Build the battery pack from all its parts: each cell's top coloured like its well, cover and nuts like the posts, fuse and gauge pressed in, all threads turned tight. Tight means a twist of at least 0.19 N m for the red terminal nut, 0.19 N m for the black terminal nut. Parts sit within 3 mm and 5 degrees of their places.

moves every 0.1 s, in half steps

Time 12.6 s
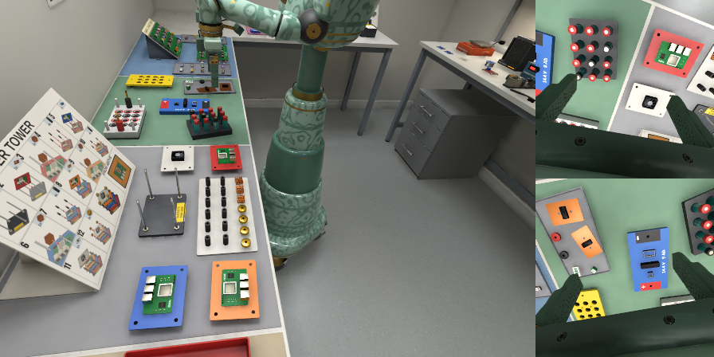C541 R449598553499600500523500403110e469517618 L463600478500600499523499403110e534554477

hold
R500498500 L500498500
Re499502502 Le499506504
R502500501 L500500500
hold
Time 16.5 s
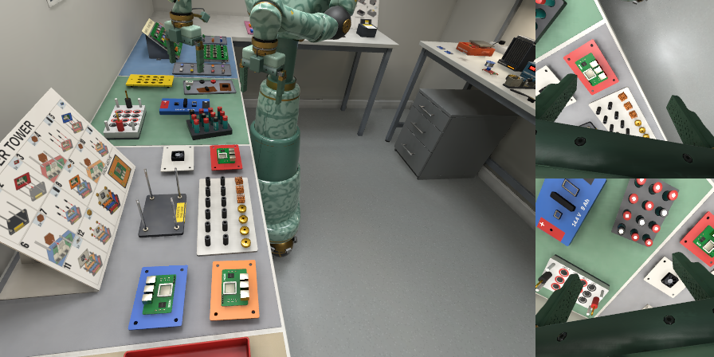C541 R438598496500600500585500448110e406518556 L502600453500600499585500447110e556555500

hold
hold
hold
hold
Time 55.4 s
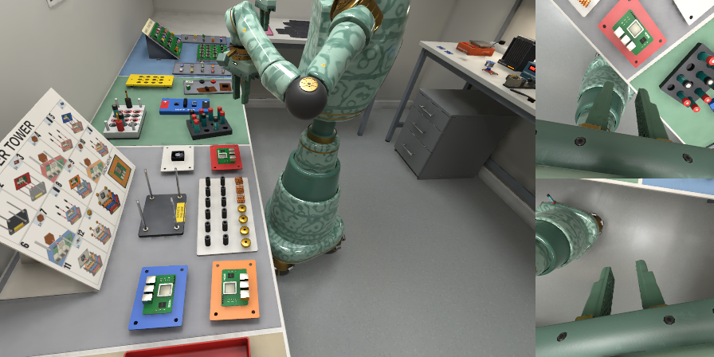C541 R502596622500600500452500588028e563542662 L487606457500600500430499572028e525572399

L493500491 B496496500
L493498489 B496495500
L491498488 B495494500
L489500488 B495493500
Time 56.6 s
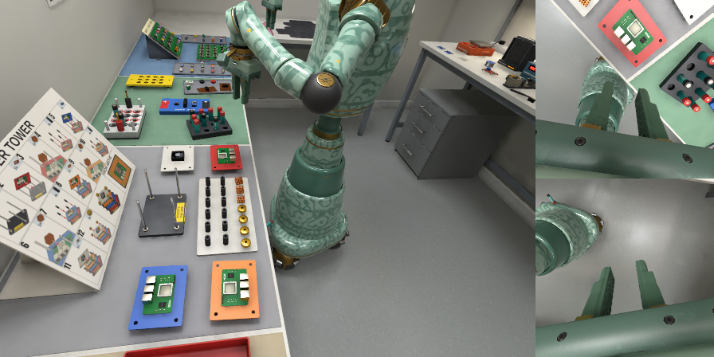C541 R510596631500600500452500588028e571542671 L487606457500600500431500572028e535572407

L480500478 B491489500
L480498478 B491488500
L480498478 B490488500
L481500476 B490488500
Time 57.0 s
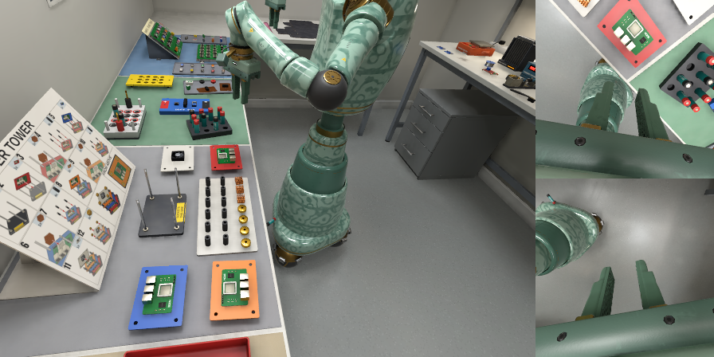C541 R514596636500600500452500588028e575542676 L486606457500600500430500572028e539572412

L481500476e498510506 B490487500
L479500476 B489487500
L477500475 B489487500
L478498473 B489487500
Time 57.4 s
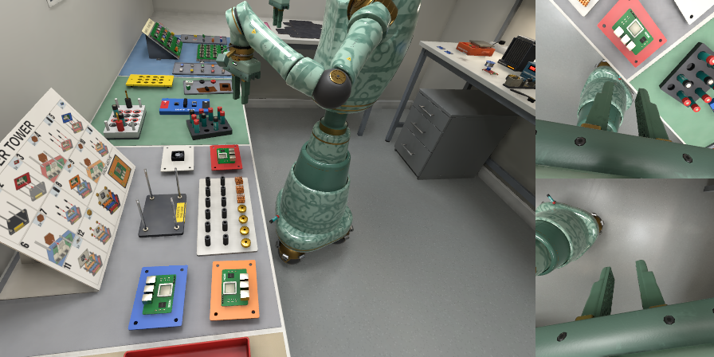C541 R519596641500600500452500588028e580542681 L486606457500600500430500572028e543573418

L478498473 B489486500
L477498475 B489486500
L477500475 B489486500
L478500473 B489487500
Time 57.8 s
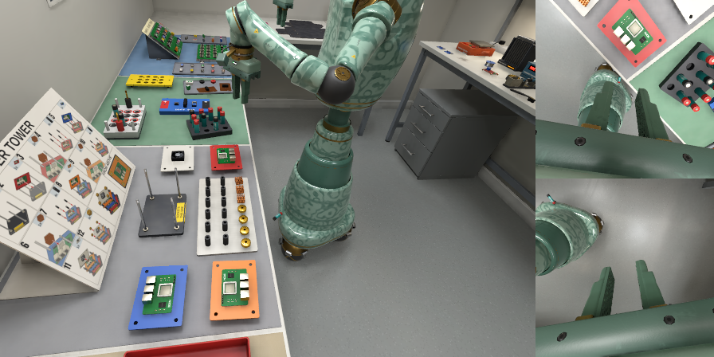C541 R524596647500600500452500588028e585542687 L486606457500600500431500572028e547574425

L478500473 B488486500
L478498473 B488486500
L477498475 B489486500
L477498475 B489487500
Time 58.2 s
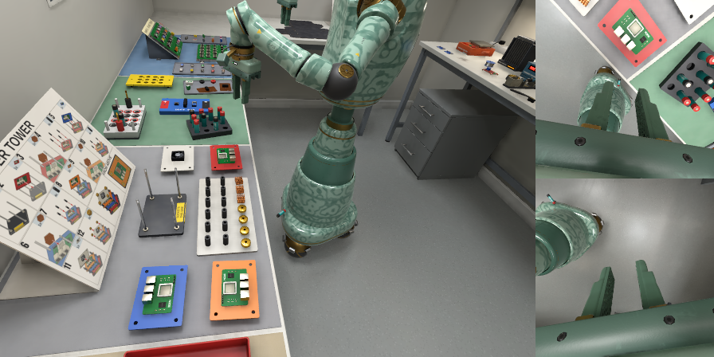C541 R529596653500600500452500588028e590542692 L487606457500600500430500572028e550574432

L476500472500500500500 B489486500
L478500473 B489486500
L479498476 B489487500
L479498476e486510514 B489487500
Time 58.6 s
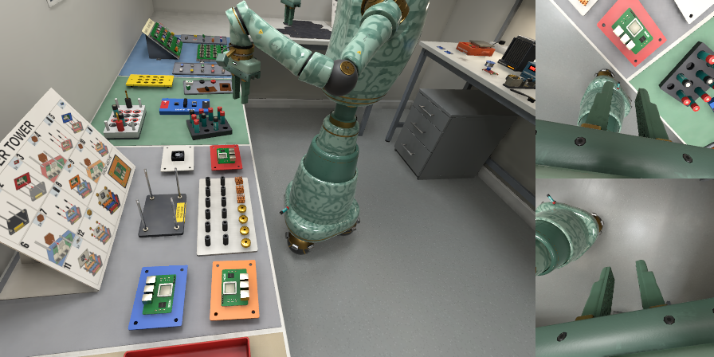C541 R534596659500600500452500588028e595542698 L486606457500600500430500572028e552574439

L480500474 B489487501
L479502476 B490487501
L479498476 B490488500
L480498478 B490488499
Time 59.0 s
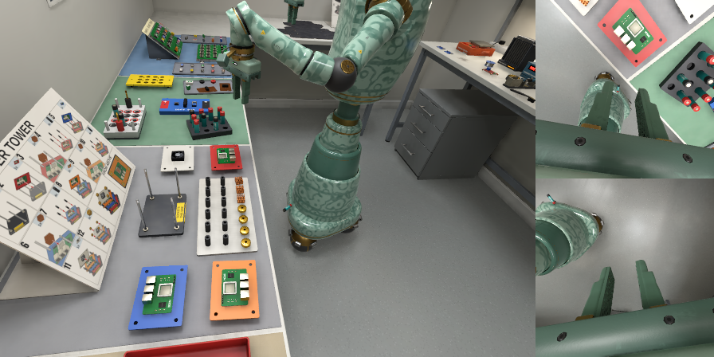C541 R538596664500600500452500588028e599542703 L486606457500600500430500572028e553576447

L482500479 B490489500
L482500479 B491489500
L482500479 B491489500
L482498479 B492489500
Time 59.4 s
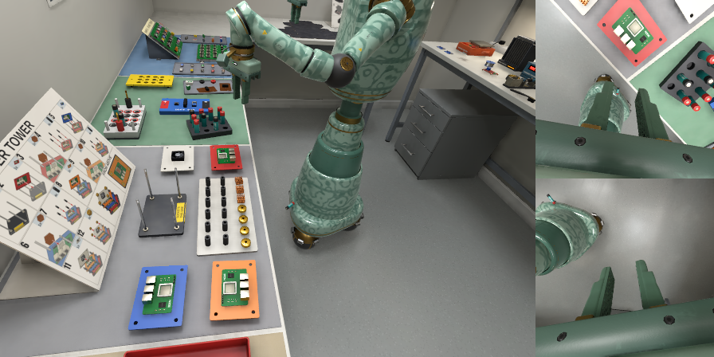C541 R542596668500600500452500588028e603542708 L487606457500600500430500572028e554575455

L483498481 B492490500
L485500482 B492491500
L486500485 B493492500
L488498485 B493492500
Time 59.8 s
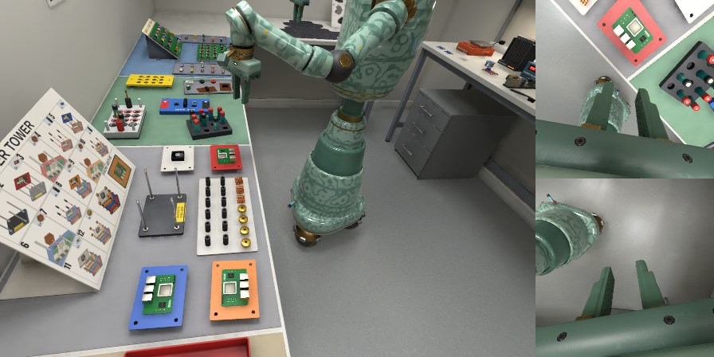C541 R546596672500600500452500588028e606542712 L487606457500600500430500572028e554575461

L488500485 B494492500
L488500487 B494493500
L489498490 B495494500
L491500488 B495494500
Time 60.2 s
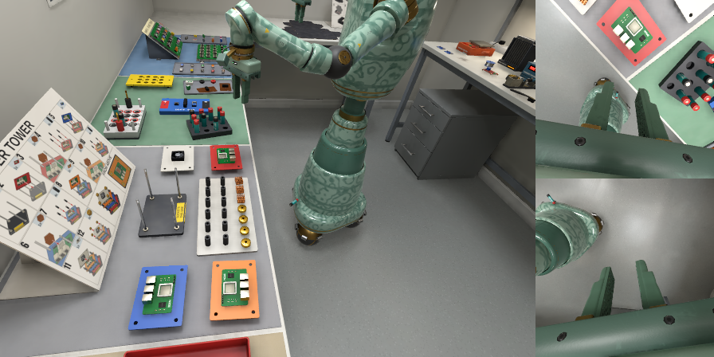C541 R548596675500600500452500588028e609542714 L486606457500600500430500572028e554574466

L493500489 B496495500
L493498491 B496495500
L494498494502500501500 B497496500
L496500494 B498497500
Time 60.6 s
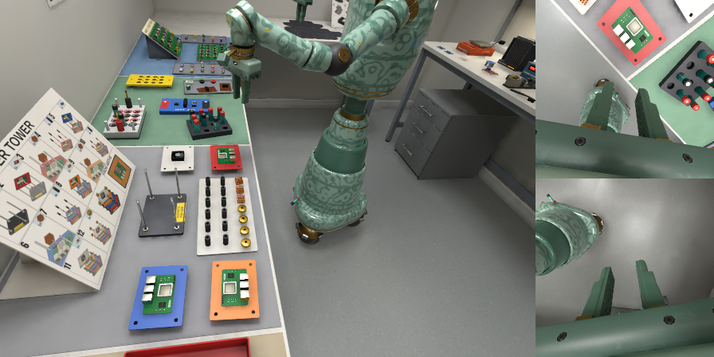C541 R550596677500600500452500588028e611542717 L487606457500600501430499572028e554573469

L498500495 B498498500
L498500495
B499499500
hold
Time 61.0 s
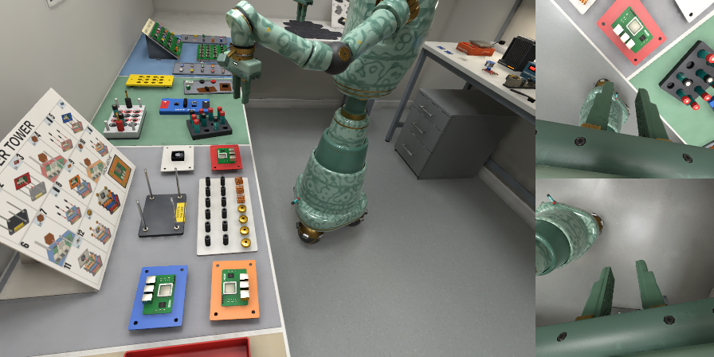C541 R551596678500600500452500588028e611542717 L487606457500600501430499572028e554572470

hold
hold
hold
L519510524e526512480
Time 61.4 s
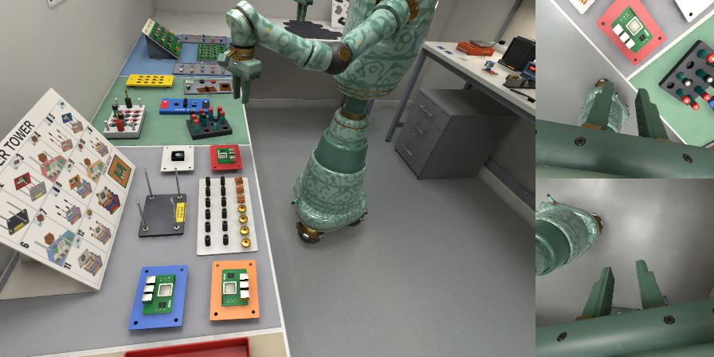C541 R551596678500600500452500588028e611542717 L487606457499600501430499572028e554572470

L541520553e553518457
L557530571e564518451
L564534582e560520462
L567536587e552522474
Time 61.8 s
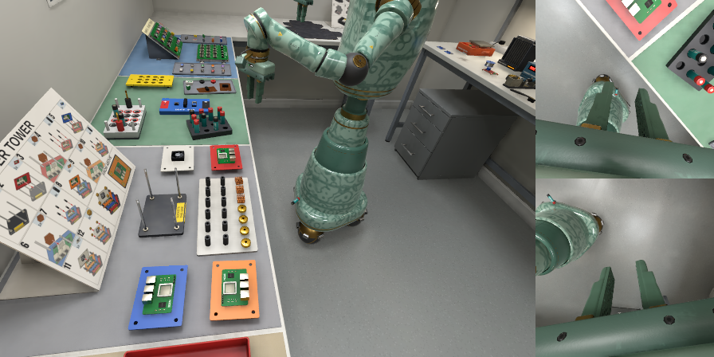C541 R551596678500600500452500588028e611542717 L499612473499600500430499572028e566577462

L565534587e545522482
L565534585e536520487
L565536585501500498500e530520494
L565536587e525522501
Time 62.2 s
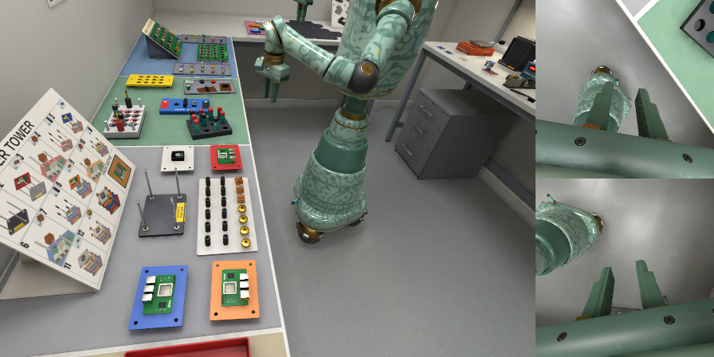C541 R551596678500600500452500588028e611542717 L512620491499600500431499572028e574581459

L565536587e520524505
L565538587e516526510
L562542583e514532515
L559552578504498495500e517540523
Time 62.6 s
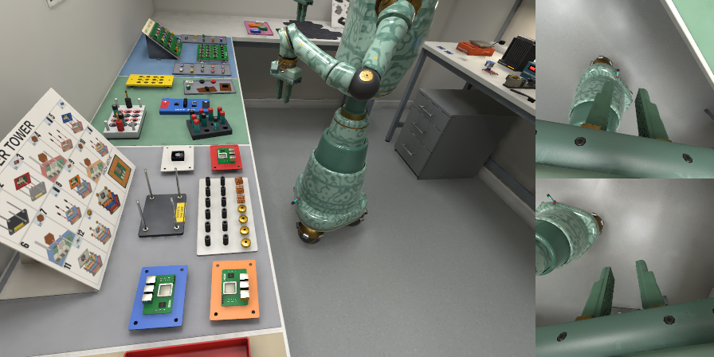C541 R551596678500600500452500588028e611542717 L525628509500600501430499572028e578587461

L556566569507498492500
L548582557510500489500
L539594546513500488500
L531600532515500486500e541556540
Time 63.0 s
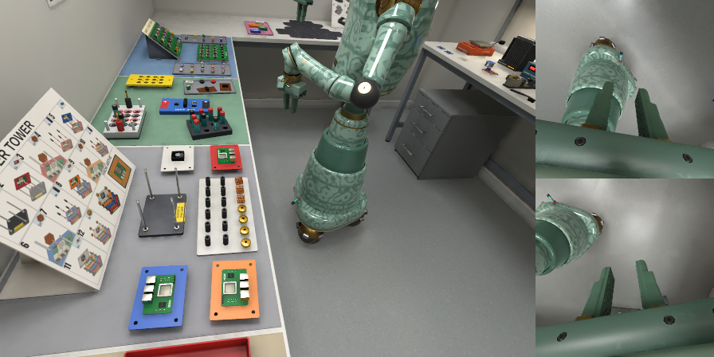C541 R551596678500600500452500588028e611542717 L534646520508599509430499571028e583597468

L524604523516498485500e538552543
L521608518517498483500e531544543
L520608516516500485500e523536544
L518606515516500485500e516532546
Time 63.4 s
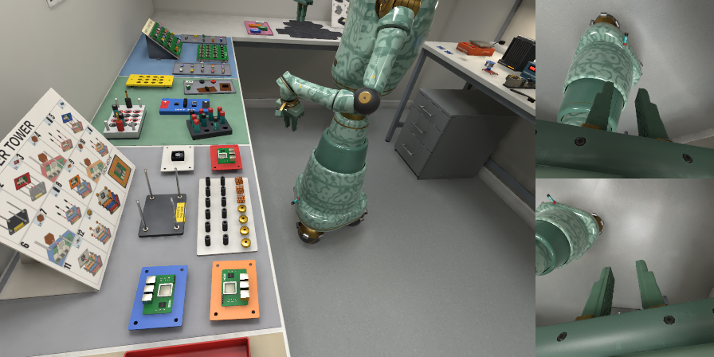C541 R551596678500600500452500588028e611542717 L539669524520596520429500571028e590607477

L518604515516498485500e504530548
L518606515516498485500e495526551
L516604514516498485500e484522556
L512594515515498486500
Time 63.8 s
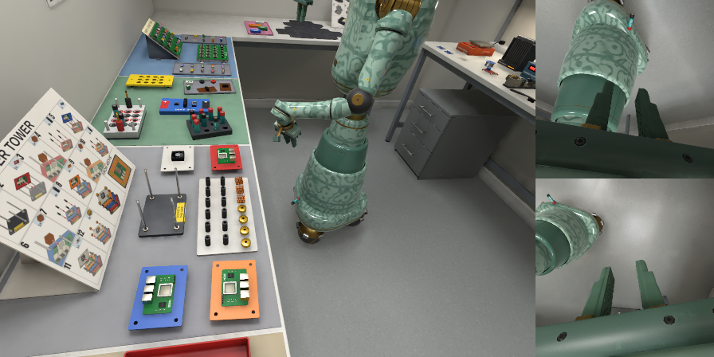C541 R551596678500600500452500588028e611542717 L543691527532589532428501570028e589613488

L511578512512500489500
L506546506506500496500
hold
hold
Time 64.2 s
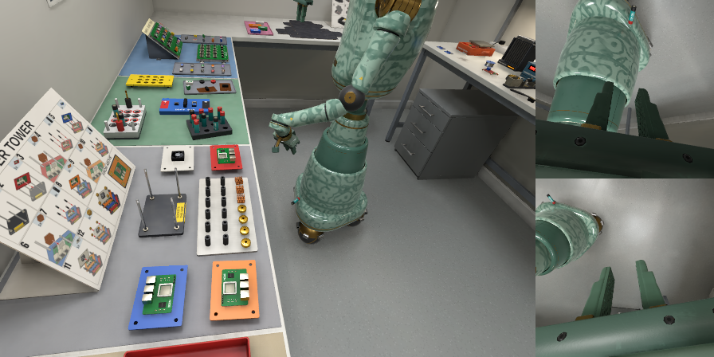C541 R551596678500600500452500588028e611542717 L544700528535587535429500570028e584614496

L501498498500500500500
hold
hold
L500500500
R500504500 L502504501
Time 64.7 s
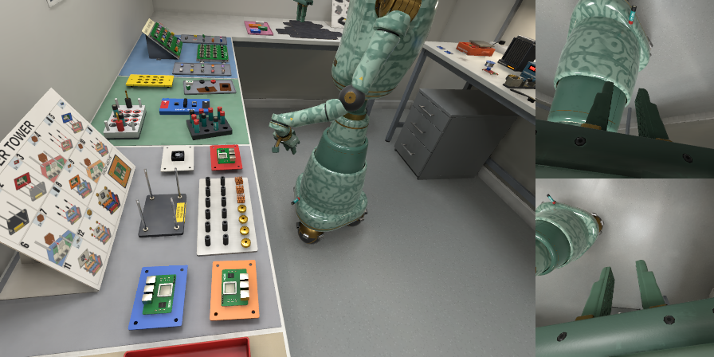C541 R551596678500600500452500588028e611542717 L544700528535587536429500570028e584614496

R500510500e500508500 L502510501e501510498
R500518500e500518500 L500518500e500520494
R500526500e500526500 L501528498e501530492
R500534500e500530500 L500534500e500536494
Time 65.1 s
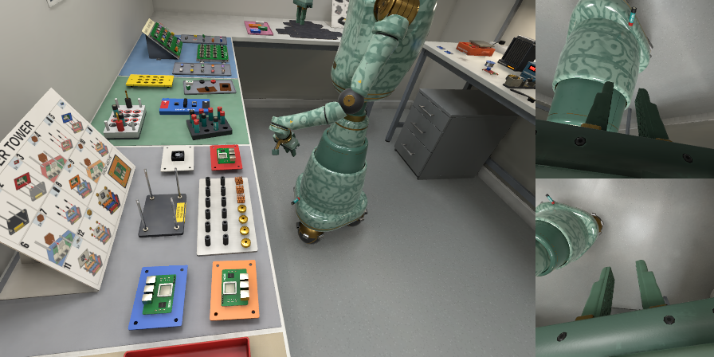C541 R550600678500600500452500588028e611545717 L544704528535587535429500570028e584617495

R500540500e498534499 L500540500e499542496
R500546500e498538499 L500546500e497544497
R500554500e498538499 L501554498e494544500
R500552500500500500500e498536499 L501552498e494542498
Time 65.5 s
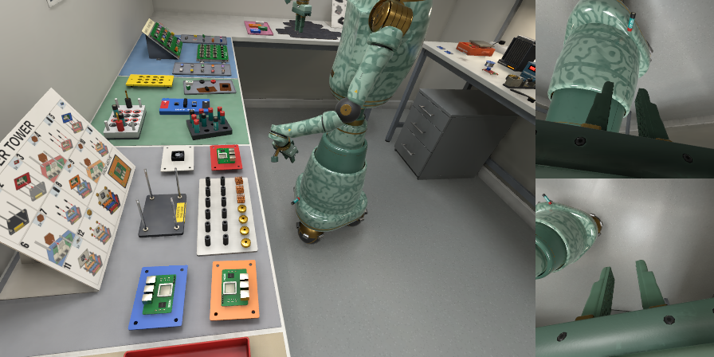C541 R550610678500600500452500588028e611553717 L544714528535587536429500570028e583626495

R502544501e498534499 L500544500e498542495
R501538498e498534499 L500540500e498542493
R501536498e498534499 L502538501e501542492
R500540500e498532499 L500540500e500542494
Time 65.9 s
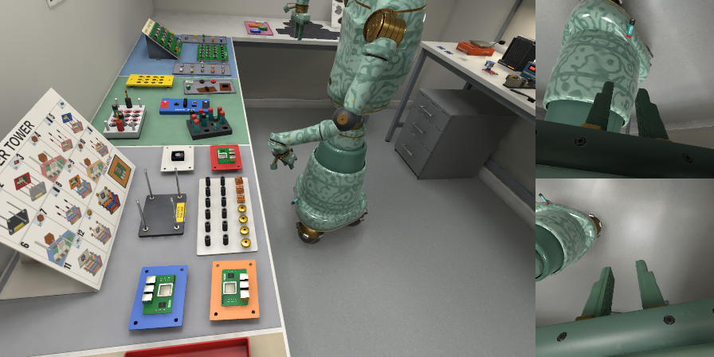C541 R550619678500600500452500588028e611560717 L544723528535587536429500570028e583635493

R502540501e500532500 L500538500e498542493
R500542500e498530499 L500542500e498542495
R500540500e498530499 L503540499e498542493
R502540501e498530499 L503540499e498542493
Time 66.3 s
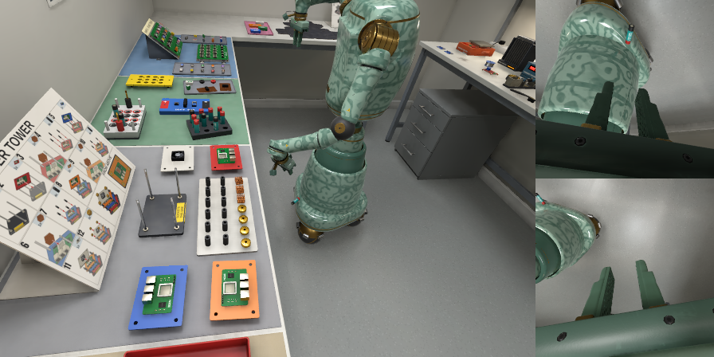C541 R550628678500600500452500588028e611567717 L544732528535587536429500570028e582644492

R500538500e499528497 L501538498e498540493
R500538500e499526497 L500540500e496540494
R500538500501500498500e497526497 L500540500501500498500e496540494
R500538500e499528497 L500540500e496542492
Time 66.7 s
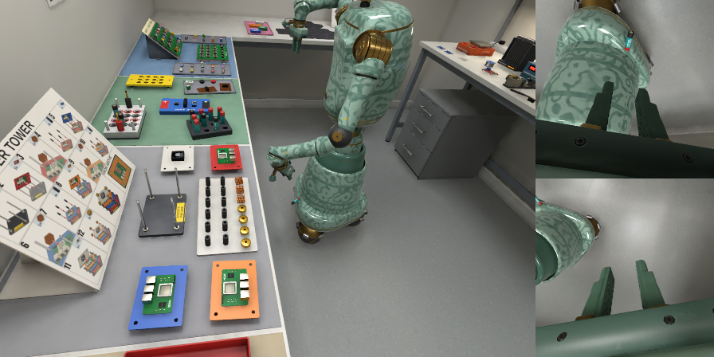C541 R550636678501600500452500588028e610573717 L544740528536586536429501570028e582653491

R502540501e501528496 L500538500e500544489
R500544500e501528496 L500542500e500544489
R498548499e495530496 L501546498e497544490
R498550499499500497500e490536499 L500546500e496544492
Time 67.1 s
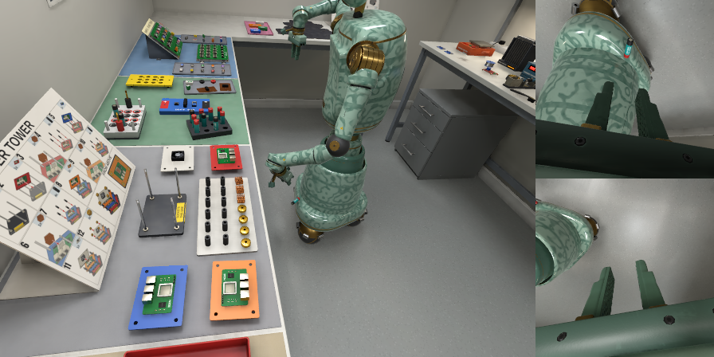C541 R550646678501600500452500588028e610579716 L544750528536586536429501570028e581662489

R496548499499500496500e487538500 L500542500e499542491
R496550501499500496500e483540500 L502542501e497542490
R496554501500500494500e478542501 L502544501e497542490
R494554500500500494500e478544501 L500542500e495542490
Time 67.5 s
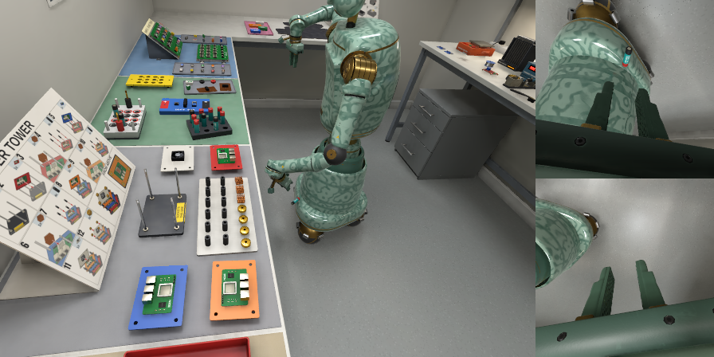C541 R549657678505600500452502588028e606587716 L545759528536586536429501570028e580671487

R494552500500500494500e478544501 L500540500e496542488
R494552500500500494500e478542501 L500542500e495542490
R496554501500500494500e478542501 L500544500e495542490
R494554500500500494500e478544501 L500542500e496540488
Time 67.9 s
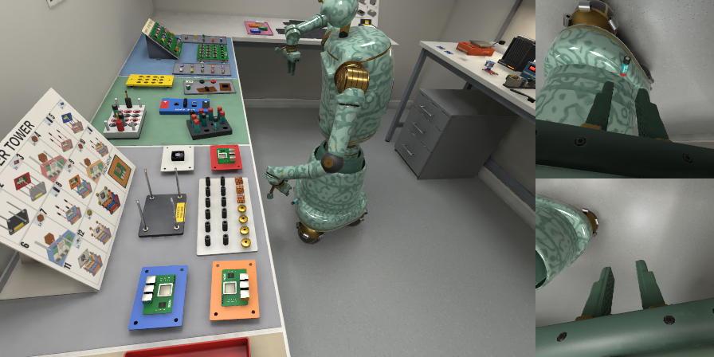C541 R548668678510600500452505588028e602596716 L544768528536586536429501570028e579680485

R494552500500500494500e478544501 L500542500e496540488
R494552500500500494500e478542501 L500542500e494540487
R496554501500500494500e478542501 L498542499e492540487
R496548501500500494500e481540500 L498538499499498502500e493538483
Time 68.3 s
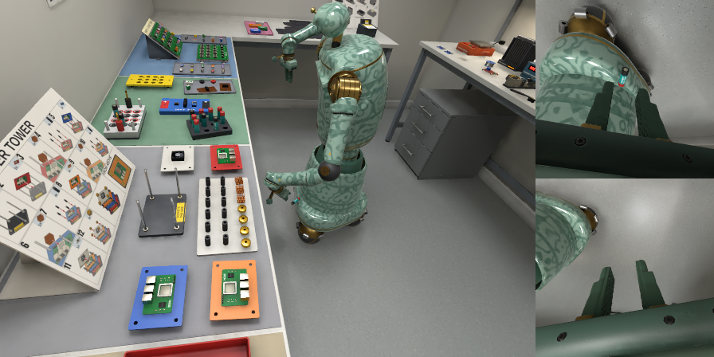C541 R546680678514599500453507588028e597606716 L544777528536586536429501570028e578689482

R496540499499500496500e485536499 L498530499e494534481
R498530499499500496500e490528499 L501522498e495524485
R500520500e492518499 L500516500e493516491
R500510500 L498508499e491506495
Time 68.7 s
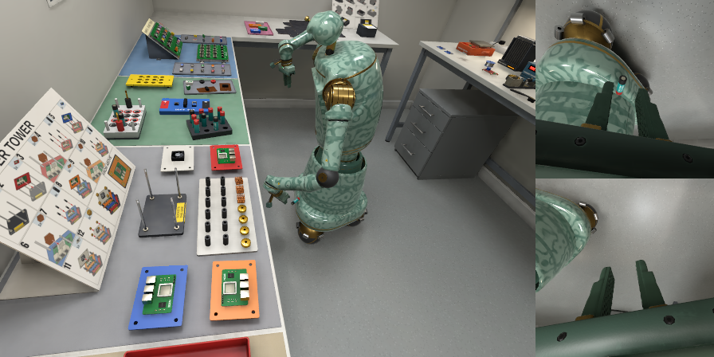C541 R546686678517598500453509588028e594611716 L544782528535587536428500570028e577694479

R500504500 Le494500498
hold
hold
hold
